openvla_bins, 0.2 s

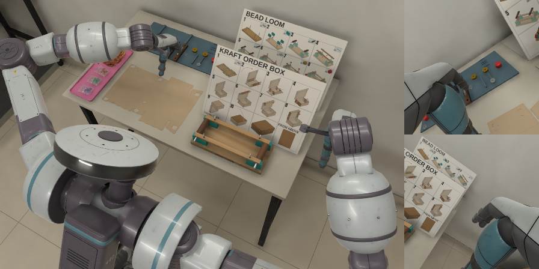R 374 24 1074, 4 53 85, 47 -76 45, 119, tips 21 -14 152, 30 130 154, 6 130 155. L -135 -312 1572, 5 53 85, -48 76 -44, 84, tips 21 13 152, 22 -129 153, 8 -54 93. Base. Camera 2068, -5 -53 -85

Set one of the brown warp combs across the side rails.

128 128 128 128 128 128 255 128 128 128 128 128 128 128 128 128 126 106 152 129 128 128 181 128 128 128 128 128 128 128 128 128 128 128 128
